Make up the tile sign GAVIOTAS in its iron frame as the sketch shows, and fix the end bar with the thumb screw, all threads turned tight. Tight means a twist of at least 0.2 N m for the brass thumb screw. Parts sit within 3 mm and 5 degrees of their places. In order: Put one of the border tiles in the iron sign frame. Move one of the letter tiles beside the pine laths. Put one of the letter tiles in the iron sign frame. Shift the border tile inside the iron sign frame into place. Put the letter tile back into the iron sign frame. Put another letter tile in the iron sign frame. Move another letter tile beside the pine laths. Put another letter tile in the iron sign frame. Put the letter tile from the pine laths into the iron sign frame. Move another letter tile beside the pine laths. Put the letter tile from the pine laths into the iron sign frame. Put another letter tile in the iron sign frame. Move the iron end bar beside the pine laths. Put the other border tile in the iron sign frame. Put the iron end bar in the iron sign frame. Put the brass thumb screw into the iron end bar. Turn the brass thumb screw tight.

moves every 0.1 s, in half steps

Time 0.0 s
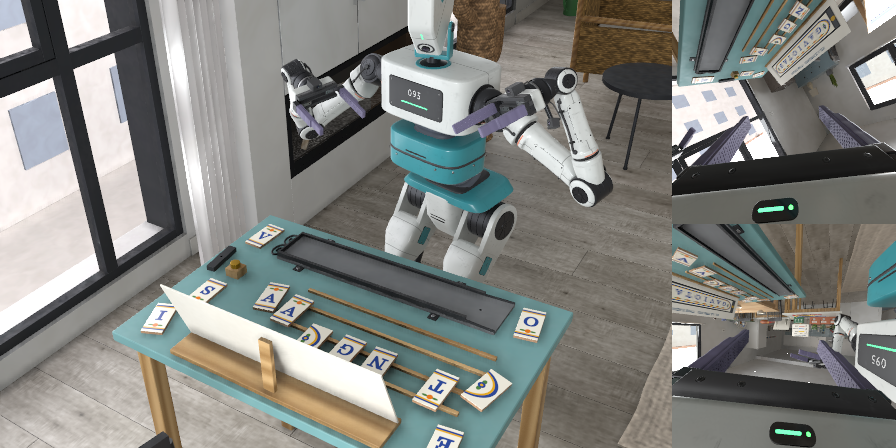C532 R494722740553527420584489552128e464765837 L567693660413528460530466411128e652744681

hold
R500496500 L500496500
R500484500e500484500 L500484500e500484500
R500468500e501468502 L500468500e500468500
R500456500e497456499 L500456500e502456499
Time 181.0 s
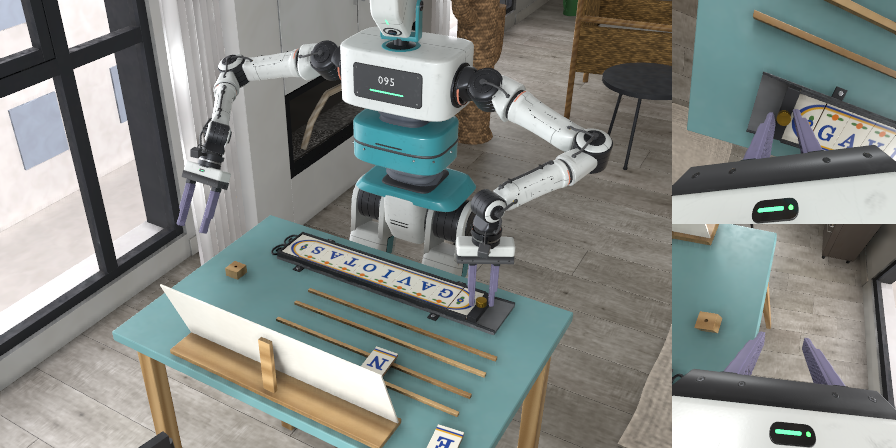C532 R388776694470583453416499554070e414703799 L575787617500600500400500498034e639705654

L500500500500392500500
L500500500500392500500
L501500502500390500500
L500500500500390500500
L500500500500392500500
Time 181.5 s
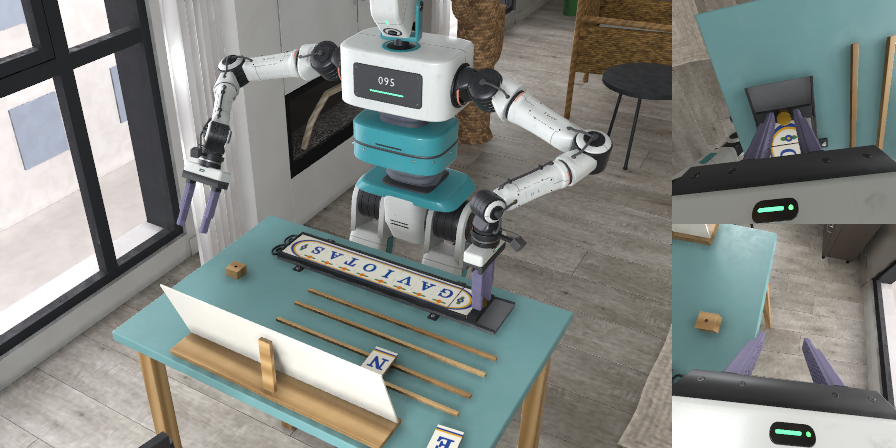C532 R388776694470583453416499554070e414703799 L575787617501600500452500412034e639706654

L500500500500398500466
L500500500500434500500
L500500500498472501500
hold
hold
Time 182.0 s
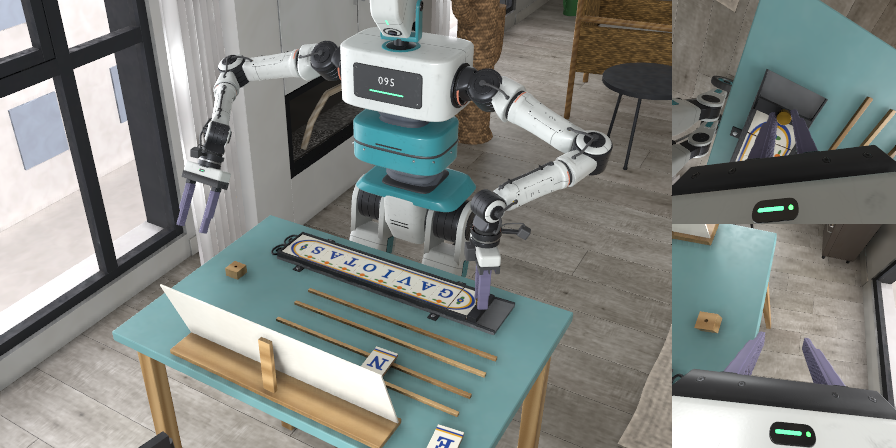C532 R388776694470583453416499554070e414703799 L575787617500600500502500400025e639706654

hold
hold
hold
L500500500500546500500
L500500500500592500500
L500500500500608500500e499490496
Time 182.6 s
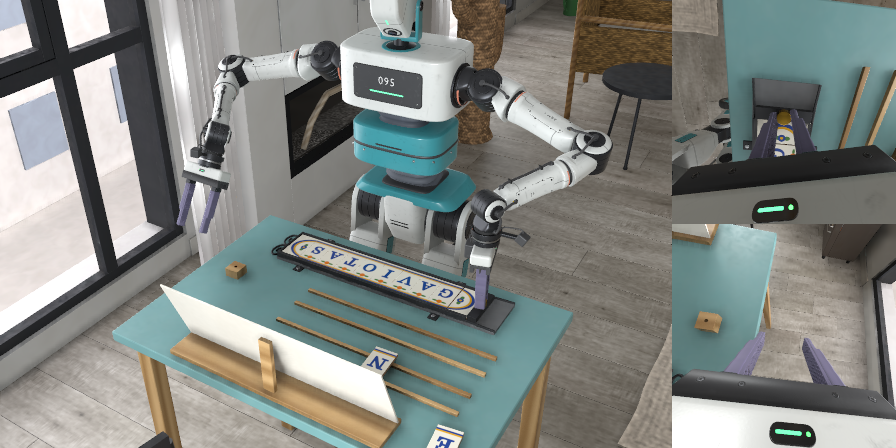C532 R388776694470583453416499554070e414703799 L575787617500600500468500405024e639706654

L500500500502608499500
L499500498502608499500
L499500498500610500500
L499500498500610500500
L499500498500608500500
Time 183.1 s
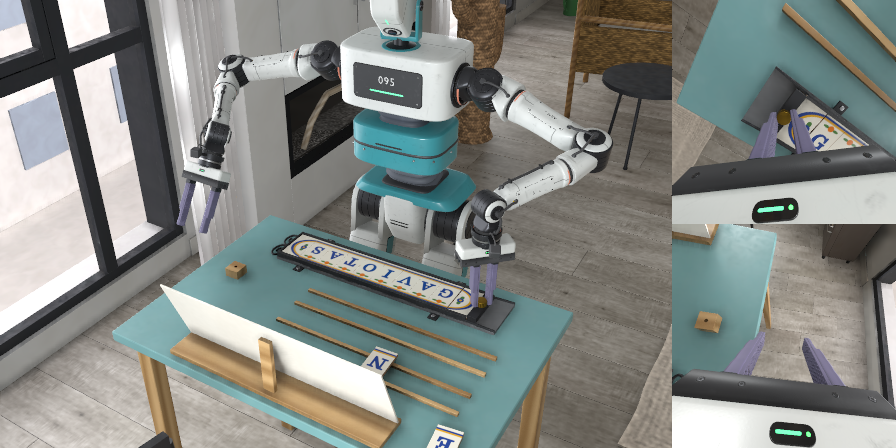C532 R388776694470583453416499554070e414703799 L575787617500600500402500480024e639705654

L499500498500608500500
L499500498500610500500
L499500498500610500500
L499500498500608500500
L497500499500608500500
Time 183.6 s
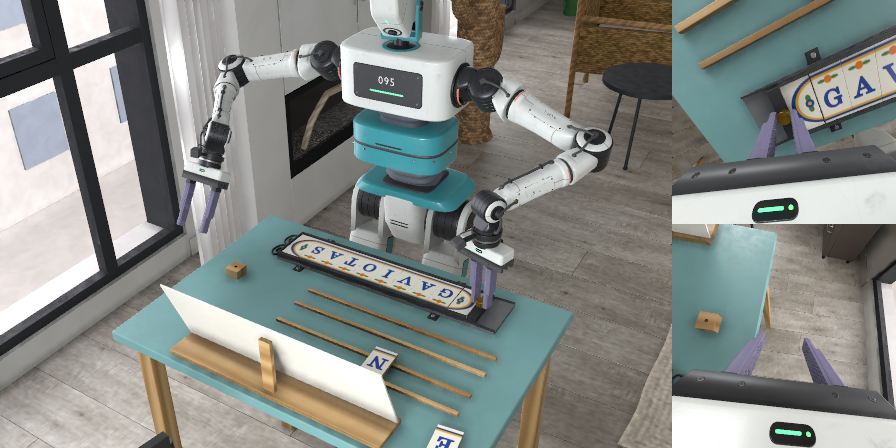C532 R388776694470583453416499554070e414703799 L575787617500600500442500581024e639704653

L497500499500608500500
L497500499500610500500e499492496
L497500499500610500500
L497500499500608500500
L497500499500608500500
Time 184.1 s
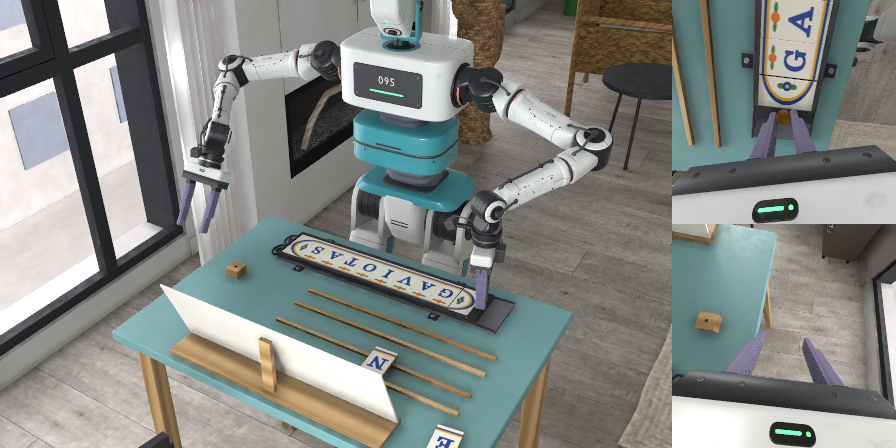C532 R388776694470583453416499554070e414703799 L575787617500600500540500591024e639703653

L498500501500610500500
L498498501500610500500
L498498501502608499500
L498498501502608499500
L498498501500610500500
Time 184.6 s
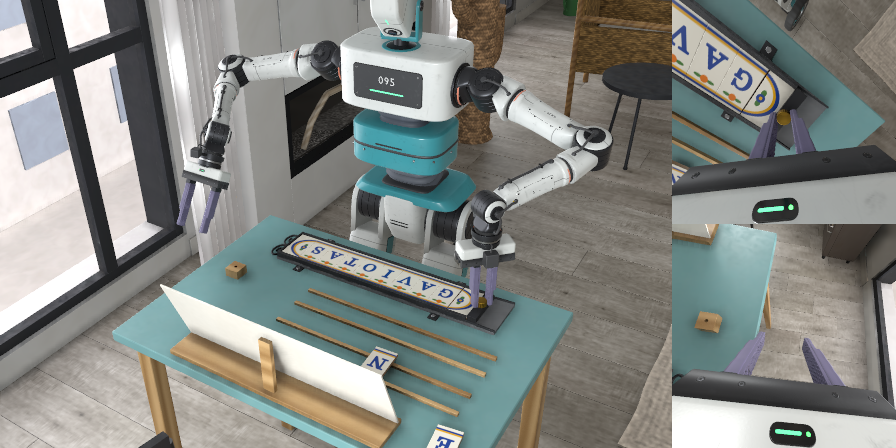C532 R388776694470583453416499554070e414703799 L575787617500600500598500521024e639703653

L498498501500610500500
L498498501500608500500
L498498501500602500510
L500498500500568500500
L500498500500520500500
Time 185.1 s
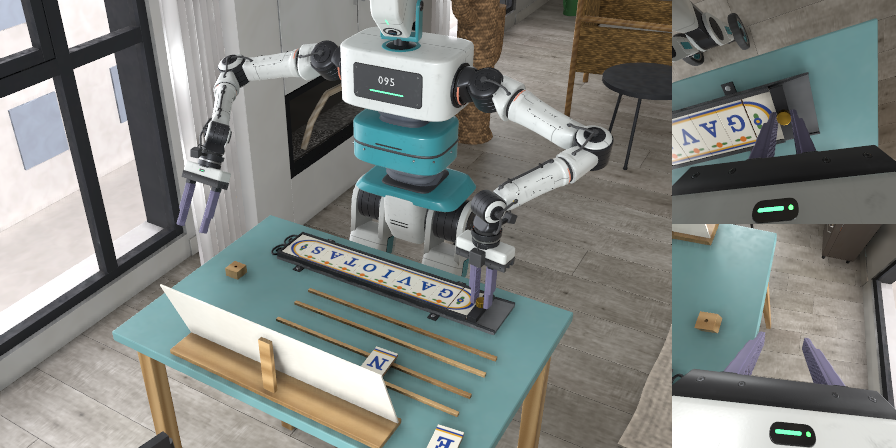C532 R388776694470583453416499554070e414703799 L575787617500600500576500435024e639703653

L500498500500460500500
L500498500500414500500e499496498
L501500502502396499500
L500500500500392500500
L500502500500390500500
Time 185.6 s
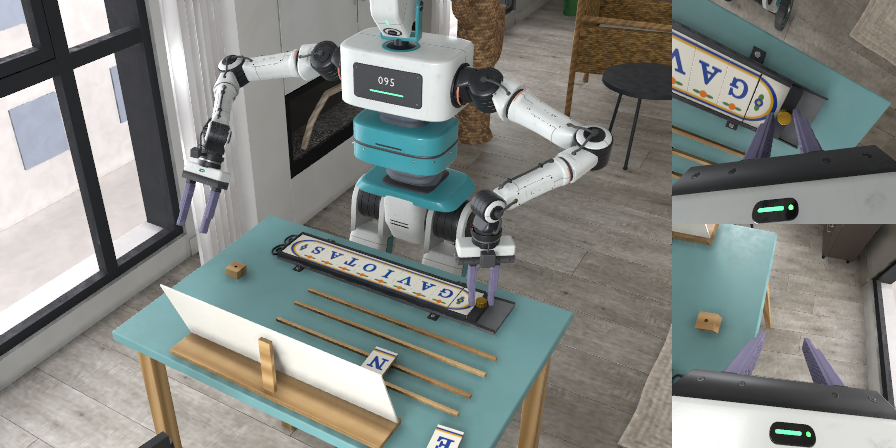C532 R388776694470583453416499554070e414703799 L575786617500600500600500503034e639703653

L500502500500390500500
L500500500500390500500
L500500500500392500500
L502500499500392500500
L502500499500392500500
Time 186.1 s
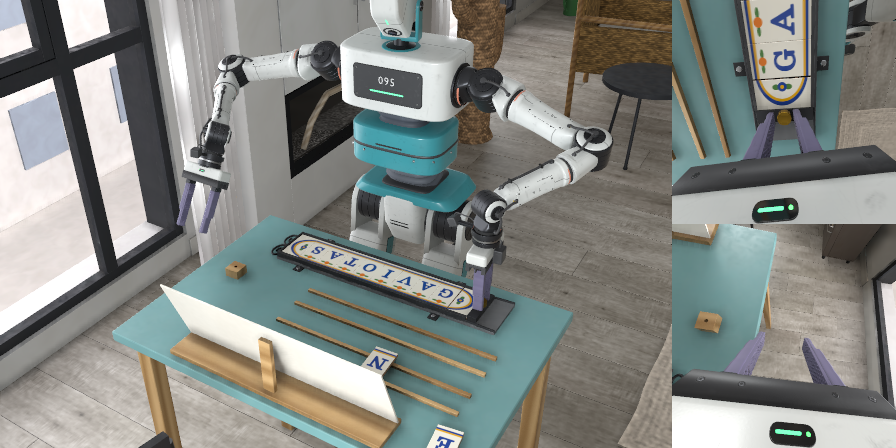C532 R388776694470583453416499554070e414703799 L575787617500600500538500593034e639704653

L500500500500392500500e497496497
L500500500502390499500
L500500500500390500500
L501500502500392500500
L500500500500392500500
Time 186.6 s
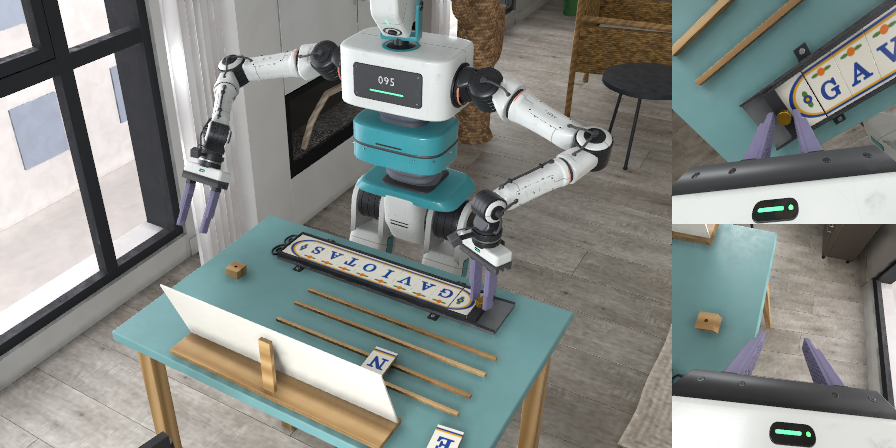C532 R388776694470583453416499554070e414703799 L575787617500600500448500585034e639704653

L500500500500392500500
L500500500500392500500
L498500501500390500500
L498500501502390499500
L500500500500392500500
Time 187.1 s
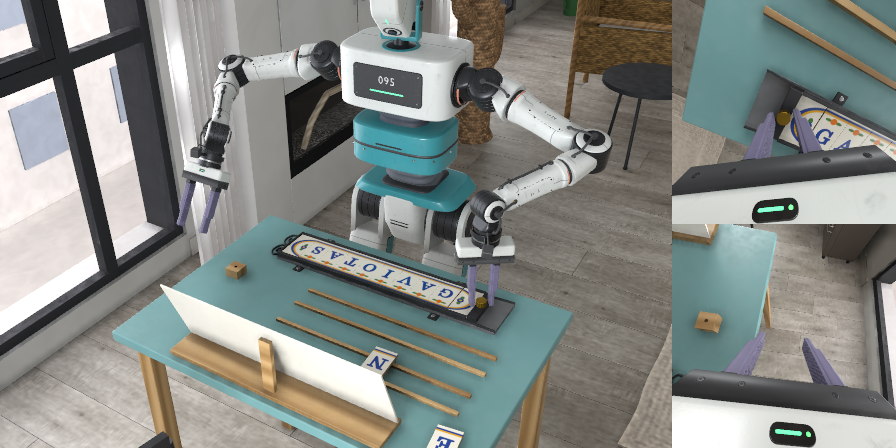C532 R388776694470583453416499554070e414703799 L575787617500600500400500497034e639705653

L500500500500392500500
L500500500500392500500
L500500500500392500500e499496498
L500500500500390500500
L499500498498390501500
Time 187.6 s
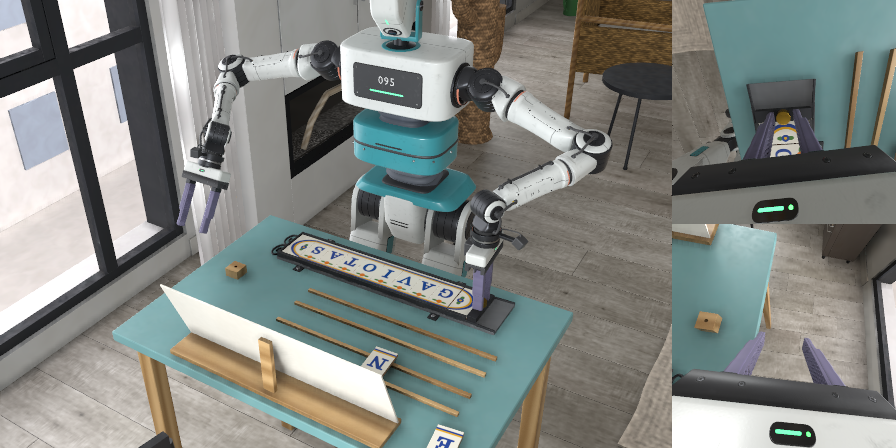C532 R388776694470583453416499554070e414703799 L575787617500600500461500408034e639705653

L501502502500398500466
L500500500500434500500
L500500500500472500500
L500500500
hold
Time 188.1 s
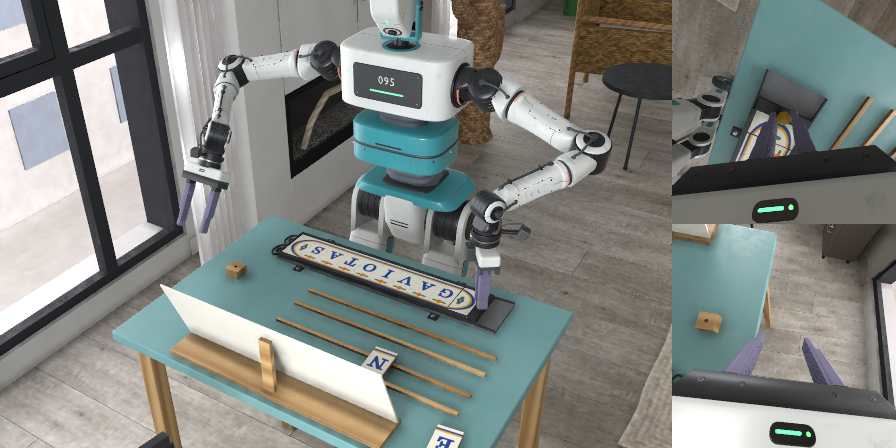C532 R388776694470583453416499554070e414703799 L575787617500600500502500400024e639706654

hold
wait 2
L500500500500546500500
L500500500500592500500
L500500500500608500500
L500500500500608500500
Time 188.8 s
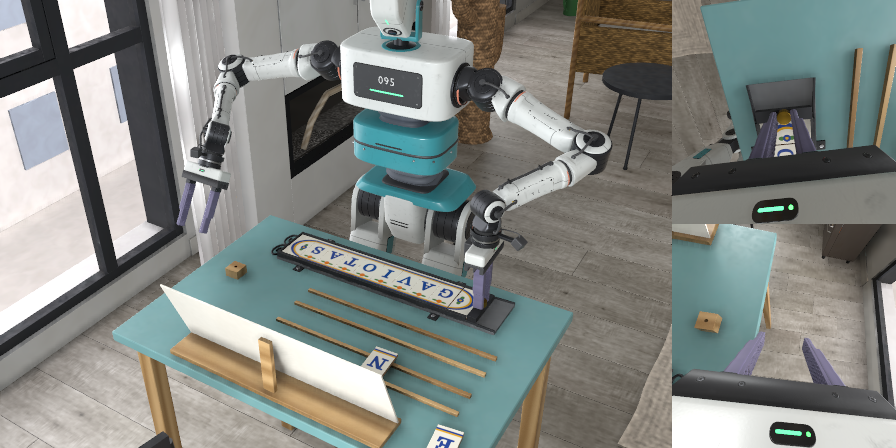C532 R388776694470583453416499554070e414703799 L575787617500600500440500420024e639706654

L499500498501608502500
L499500498501610502500
L499500498500610500500
L499500498500608500500
L499498498500608500500e501490497
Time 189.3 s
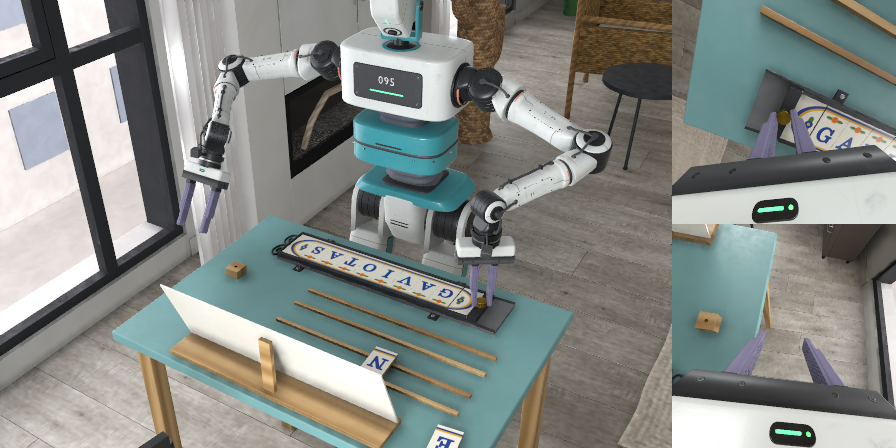C532 R388776694470583453416499554070e414703799 L575787618500600500401500511024e639705654

L499498498500610500500
L499498498500610500500
L499498498501608502500
L497498499501608502500
L497498499500608500500
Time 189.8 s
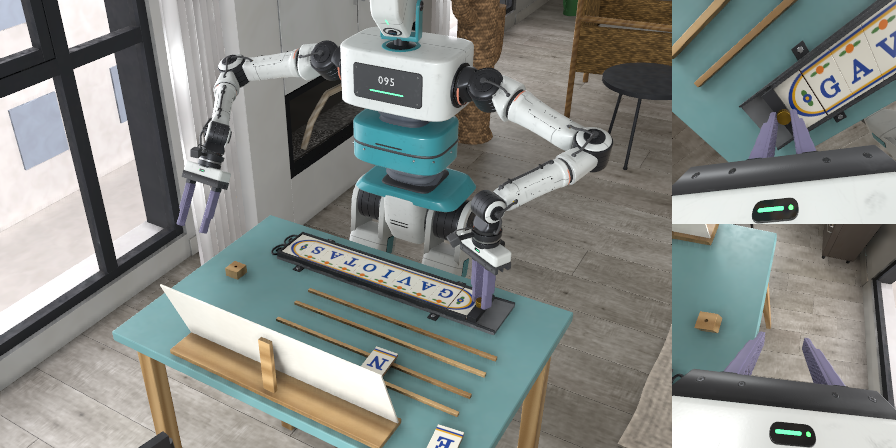C532 R388776694470583453416499554070e414703799 L575787617501600500459500591024e639704653

L497498499501610502500
L497498499501610502500
L497498499500608500500
L497498499500608500500
L497498499501610502500
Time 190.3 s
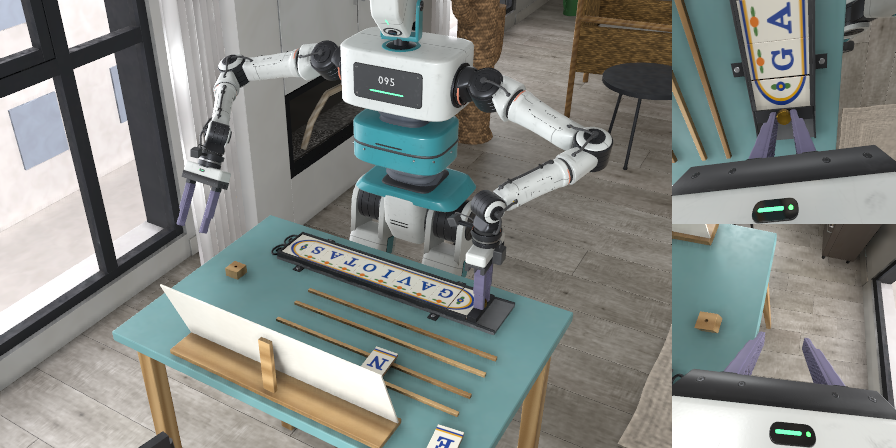C532 R388776694470583453416499554070e414703799 L575787617501600500559500581024e639704653

L498498501501610502500
L498498501500608500500e499490496
L498498501500608500500
L498498501500610500500
L498498501500610500500
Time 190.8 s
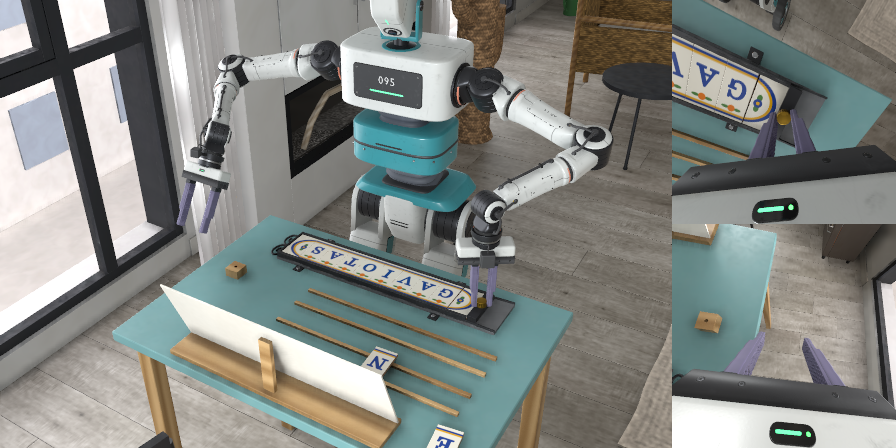C532 R388776694470583453416499554070e414703799 L575787617500600500599500490024e639702653

L498498501500608500500
L498498501500602500510
L500498500500566500500
L500498500500520500500
L500498500500462500500
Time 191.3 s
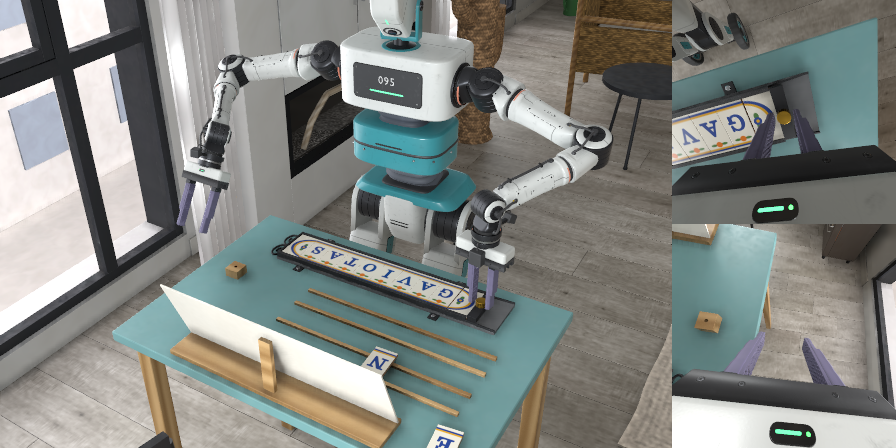C532 R388776694470583453416499554070e414703799 L575787617500600500579500439034e639702653

L501500502502414499500
L501502502502394499500
L502500499500392500500
L502500499500392500500
L500500500500390500500
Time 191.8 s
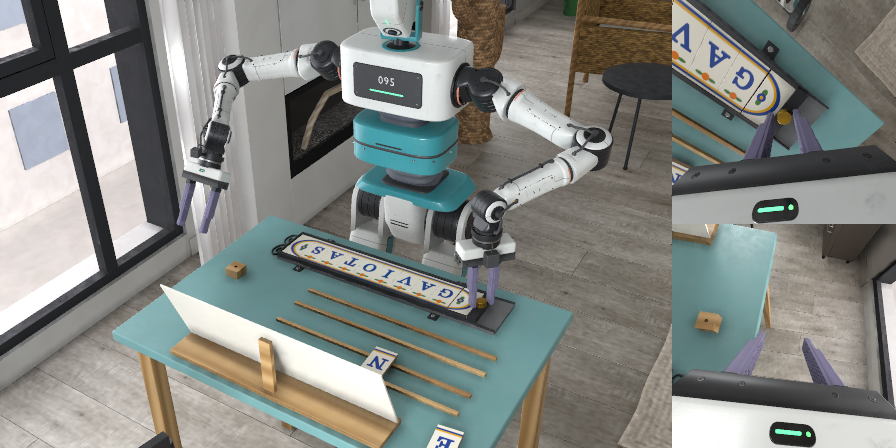C532 R388776694470583453416499554070e414703799 L575787617500600500594500534034e639703653

L500500500499390498500
L501500502499392498500e499496498
L500500500500392500500
L500500500500390500500
L500502500500390500500
